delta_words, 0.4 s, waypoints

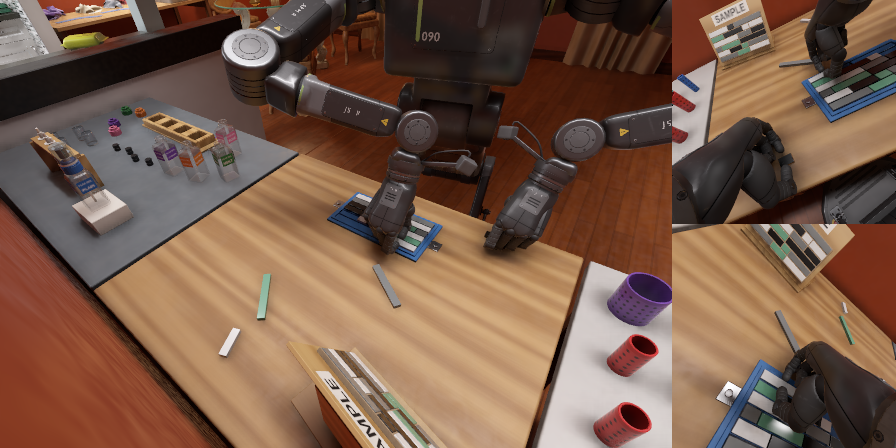R 94 481 462, 14 98 14, -61 19 -77, 3, tips 18 33 107, 18 57 108, 6 44 65, -10 42 57, -22 41 52. L 286 490 475, -13 96 25, 58 -13 80, 10, tips 17 -29 107, 18 -65 108, 7 -44 74, -10 -40 66, -21 -39 60. Base. Camera 490, -4 67 74, 100 6 0

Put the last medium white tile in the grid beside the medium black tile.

R right 0 open 4t500497500i500503500m500500500r500500500l501499501 L right 0 close 10t500495500i501510500m500500499r500500500l500500500 B500500500
